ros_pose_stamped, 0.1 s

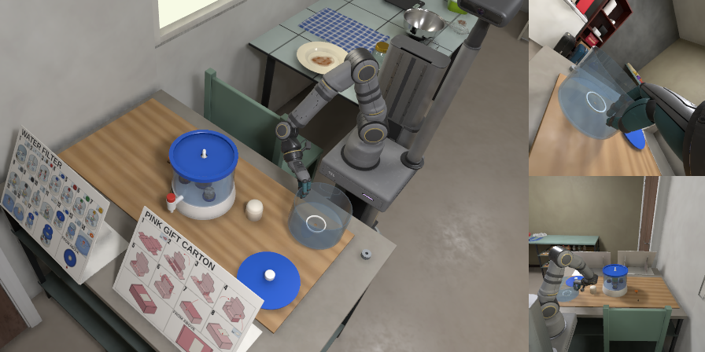R 383 -46 119, 19 30 -94, 48 80 35, 0, tips 11 32 104, 19 42 104, 4 45 106. Base. Camera 1317 350 1317, -57 -34 -75, -61 78 11
pose: {position: {x: 0.3830, y: -0.0459, z: 0.1191}, orientation: {x: 0.262, y: 0.948, z: 0.172, w: 0.052}}
gripper: {position: 0.0000}
thumb: {thumb_x: 0.0115, thumb_y: 0.0320, thumb_z: 0.1042}
index: {index_x: 0.0193, index_y: 0.0424, index_z: 0.1043}
middle: {middle_x: 0.0044, middle_y: 0.0453, middle_z: 0.1059}
base: {forward: 0.0000, left: 0.0000, turn_left: 0.000}

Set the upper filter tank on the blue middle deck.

pose: {position: {x: 0.3873, y: -0.0642, z: 0.1429}, orientation: {x: 0.296, y: 0.937, z: 0.179, w: 0.054}}
gripper: {position: 0.0005}
thumb: {thumb_x: 0.0175, thumb_y: 0.0511, thumb_z: 0.0961}
index: {index_x: 0.0180, index_y: 0.0374, index_z: 0.1022}
middle: {middle_x: 0.0042, middle_y: 0.0347, middle_z: 0.1000}
base: {forward: 0.0001, left: 0.0000, turn_left: 0.000}
